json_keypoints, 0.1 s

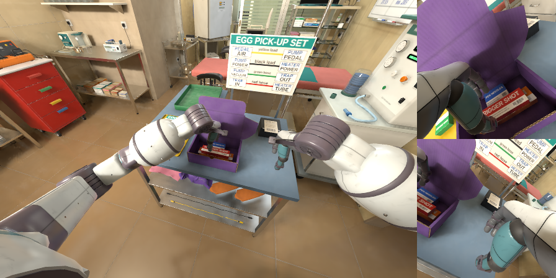R 619 -143 178, 0 0 -100, 100 0 0, 60, tips 22 18 153, 30 98 155, 6 98 155. L 696 145 107, 0 1 -100, -100 5 0, 61, tips 21 -17 153, 30 -99 154, 6 -98 154. Base. Head 16 44. Camera 190 22 636, 69 20 -69, 28 -96 0
{"right": {"points": [618.8, -142.6, 297.7, 578.4, -143.1, 177.8, 658.6, -143.0, 177.6], "thumb": [21.6, 17.7, 153.4], "index": [29.6, 98.3, 154.6], "middle": [5.9, 98.2, 154.5]}, "left": {"points": [696.3, 143.8, 227.4, 655.7, 146.6, 107.5, 736.6, 142.6, 107.4], "thumb": [21.1, -17.2, 153.0], "index": [30.4, -98.8, 154.4], "middle": [5.8, -98.3, 154.2]}, "base": [0.0, 0.0, 0.000], "head": [0.281, 0.768]}

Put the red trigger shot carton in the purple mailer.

{"right": {"points": [618.9, -141.8, 297.9, 578.3, -142.3, 177.9, 658.9, -142.3, 177.8], "thumb": [21.6, 17.2, 153.4], "index": [29.6, 98.4, 154.7], "middle": [5.9, 97.9, 154.5]}, "left": {"points": [697.5, 179.8, 236.4, 650.6, 191.0, 115.9, 747.9, 173.2, 117.0], "thumb": [21.1, -7.2, 153.0], "index": [29.4, -108.8, 154.4], "middle": [5.8, -108.3, 154.2]}, "base": [-0.1, 0.1, 0.000]}
